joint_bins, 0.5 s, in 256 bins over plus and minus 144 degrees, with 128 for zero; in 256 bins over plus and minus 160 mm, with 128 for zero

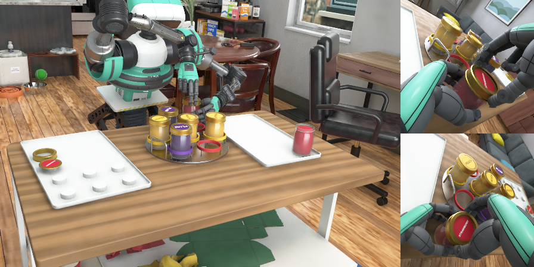R joints 149 15 -107 122 95 -91 132, 421 0 104, 1 1 -100, 84 -54 1, 65, tips 14 6 124, 24 86 126, 6 86 125, -10 43 56, -22 41 51. L joints 37 60 -41 129 108 -24 28, 421 1 52, -33 -91 -25, -94 35 -2, 59, tips 15 -10 124, 21 -84 126, 4 -84 125, -12 -84 122, -27 -80 109. Torso joints 119. Base. Camera 1612 -965 580, -71 60 -37, 63 77 6

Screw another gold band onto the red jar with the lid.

128 127 128 128 127 128 127 190 127 114 128 129 136 128 128 136 129 128 128 128 128 128 128 128 128 128 128 128 128 128 118 128 128 128 128 128 128 128 128 128 128 128 128 128 128 128 128 128 128 128
